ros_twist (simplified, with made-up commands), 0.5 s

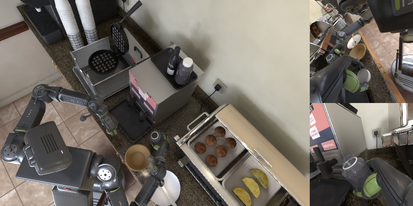R 292 -437 105, 68 50 -53, 70 -65 29, 57, tips 15 10 124, 21 81 125, 4 84 125, -13 85 121, -28 82 109. L 277 -150 143, 1 0 -100, 62 78 1, 40, tips 15 -18 125, 24 -74 126, 7 -73 125, -10 -41 58, -22 -41 52. Camera -59 -375 1285, 45 -1 -90, 15 -98 9

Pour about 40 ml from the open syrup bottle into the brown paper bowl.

right_twist: {linear: {x: -0.046, y: 0.038, z: 0.023}, angular: {x: -0.66, y: -0.19, z: 0.58}}
right_gripper: {position: 0.042}
right_thumb: {thumb_x: -0.003, thumb_y: 0.000, thumb_z: 0.000}
right_index: {index_x: 0.000, index_y: 0.000, index_z: 0.000}
right_middle: {middle_x: 0.000, middle_y: 0.000, middle_z: 0.000}
right_ring: {ring_x: 0.000, ring_y: 0.000, ring_z: 0.000}
right_little: {little_x: 0.000, little_y: 0.000, little_z: 0.000}
left_twist: {linear: {x: 0.047, y: 0.109, z: 0.119}, angular: {x: 0.00, y: 0.00, z: 0.37}}
left_gripper: {position: 0.025}
left_thumb: {thumb_x: 0.000, thumb_y: 0.000, thumb_z: 0.000}
left_index: {index_x: 0.000, index_y: 0.000, index_z: 0.000}
left_middle: {middle_x: 0.000, middle_y: 0.000, middle_z: 0.000}
left_ring: {ring_x: 0.000, ring_y: 0.000, ring_z: 0.000}
left_little: {little_x: 0.000, little_y: 0.000, little_z: 0.000}
